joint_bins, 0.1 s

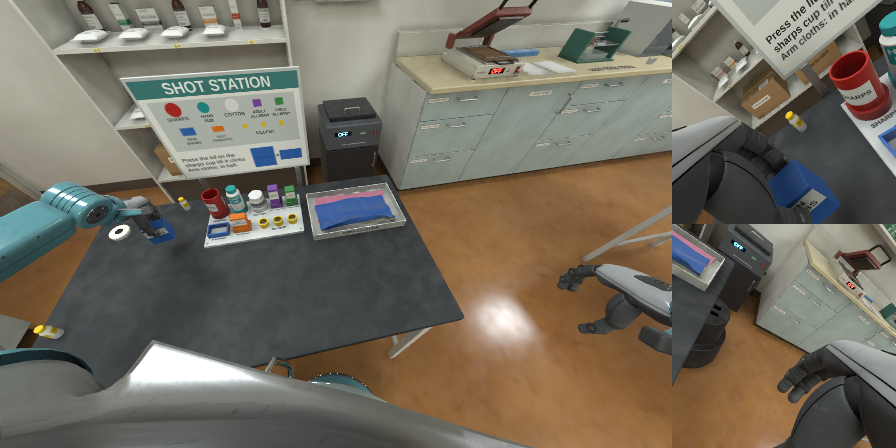R joints 12 111 -35 139 39 -37 75, 357 -376 203, 0 0 -100, 100 -1 0, 62, tips 15 8 124, 21 86 125, 4 85 125. L joints -24 69 19 98 43 -54 48, 392 597 111, -1 0 -100, -80 -60 0, 30, tips 15 -24 124, 21 -69 125, 4 -69 125. Torso joints 359. Base. Camera 125 17 610, 61 14 -78, 22 -98 0

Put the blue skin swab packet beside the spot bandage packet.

128 128 128 128 128 128 128 167 128 128 128 128 128 128 128 128 128 144 130 110 130 125 127 131 39 128 128 128 128 128 128 128 128 128 128 128 128 128
